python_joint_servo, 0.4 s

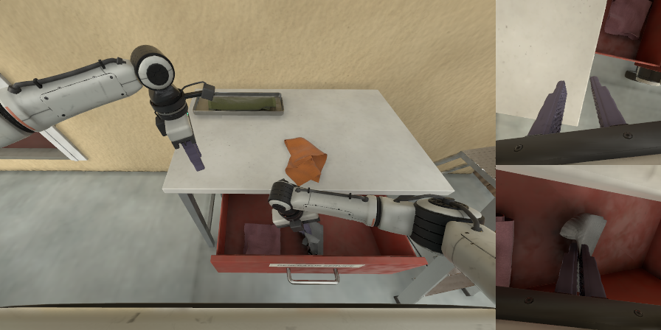R joints 48 23 -89 87 45 -99 70, 371 -204 665, -5 -45 -89, 0 -89 45, 4. L joints 81 36 -81 94 86 -89 -13, 489 143 911, 0 -10 -99, -94 -34 4, 39. Torso joints 366. Base. Head 0 52. Camera 145 0 1328, 62 0 -79, 0 -100 0
right.servo_j([0.840, 0.409, -1.562, 1.512, 0.779, -1.733, 1.223])
right.gripper.move(0.004)
left.servo_j([1.412, 0.636, -1.422, 1.639, 1.508, -1.547, -0.233])
left.gripper.move(0.039)
torso.move(0.366)
base.move(0.000, 0.000, 0.000)
head.move(0.002, 0.907)

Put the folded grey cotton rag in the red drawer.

right.servo_j([0.837, 0.278, -1.611, 1.360, 0.768, -1.744, 1.244])
right.gripper.move(0.000)
head.move(0.002, 0.908)
